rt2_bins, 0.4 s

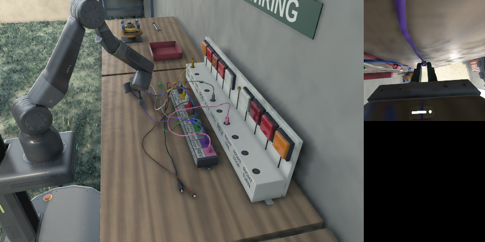R 445 353 797, -22 79 -57, -96 -27 0, 13. Base. Camera 407 -982 1520, 19 79 -58, 97 -23 0

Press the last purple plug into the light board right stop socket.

0 127 116 146 119 124 138 254 128 128 128
